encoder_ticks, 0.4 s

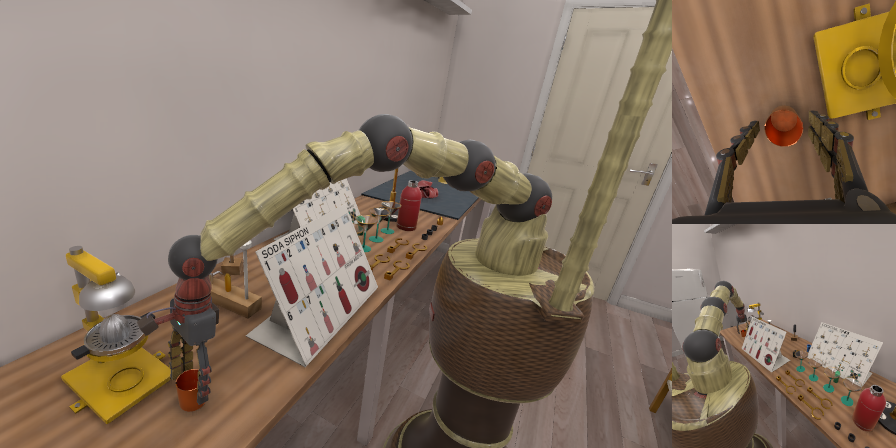R joints -28 66 0 58 3 50 155, 751 399 55, 6 8 -99, 78 -63 0, 80. Torso joints 300. Base. Camera 442 913 652, 7 -92 -39, -99 -10 7
1728,2794,2053,2712,2084,2615,3811,80,300,0,0,2048

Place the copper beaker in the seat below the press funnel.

1729,2790,2055,2716,2084,2613,3809,80,300,0,0,2048
